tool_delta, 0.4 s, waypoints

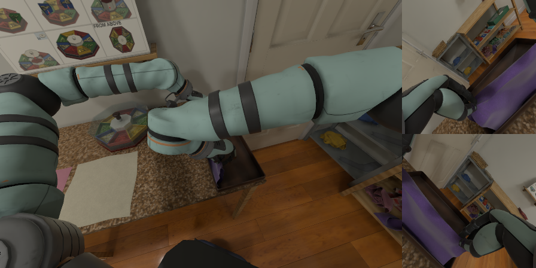R 26 340 192, -1 100 0, 97 1 24, 0, tips 14 34 103, 21 43 105, 4 48 104. L -20 340 383, 0 100 -1, -97 0 -23, 0, tips 12 -39 102, 18 -47 105, 3 -46 104. Base. Head 20 36. Camera 1265, -6 75 66, 100 8 0

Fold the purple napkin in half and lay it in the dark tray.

R500508514502500500500t501515493i495488494m500496498 L500492514498500500501t502488494i499514494m501503498 B500499500 E503500
